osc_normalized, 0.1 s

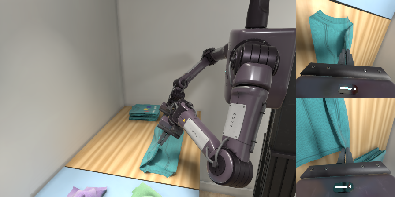R 483 -223 50, 47 4 -88, 88 7 47, 3. L 396 81 103, 48 5 -87, 87 8 48, 3. Base. Camera 165 847 610, 33 -88 -34, -94 -34 -3

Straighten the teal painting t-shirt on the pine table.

[-0.010, -0.003, -0.015, 0.001, -0.027, -0.003, 1.00, -0.036, -0.003, -0.039, 0.004, -0.024, 0.004, 1.00, 0.000, 0.000, 0.000]
